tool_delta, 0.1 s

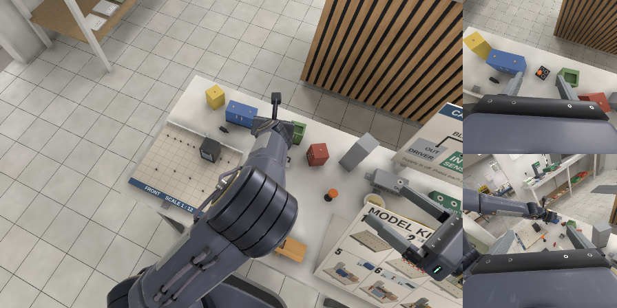R 291 505 132, -60 27 76, 80 31 52, 110. L 124 741 453, 12 74 66, 98 1 -19, 70. Base. Camera 1687, 0 91 42, 100 0 0

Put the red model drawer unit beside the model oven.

R500500500500500500500 L495551492506494492500 B500500500
